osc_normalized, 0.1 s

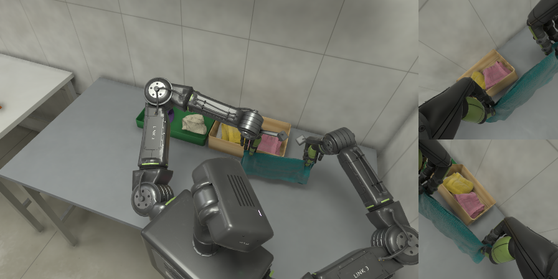R 532 -49 180, -10 -4 -99, 80 58 -10, 0, tips 16 35 125, 21 51 126, 5 50 125, -12 47 122, -28 49 109. L 443 128 180, -10 -4 -99, -94 -32 11, 2, tips 14 -34 126, 21 -51 126, 4 -51 126, -12 -47 122, -28 -49 110. Base. Camera -186 -155 972, 53 41 -74, 64 -77 3

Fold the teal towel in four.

[0.000, 0.000, 0.000, 0.000, 0.000, 0.000, 1.00, 0.000, 0.000, 0.000, 0.000, 0.000, 0.000, 0.000, 0.000, 0.000, 0.000, 0.000, 0.000, 0.000, 0.000, 0.000, 0.000, 0.000, 0.000, 0.000, 0.000, 0.000, 1.00, 0.000, 0.000, 0.000, 0.000, 0.000, 0.000, 0.000, 0.000, 0.000, 0.000, 0.000, 0.000, 0.000, 0.000, 0.000, 0.000, 0.000, 0.000]
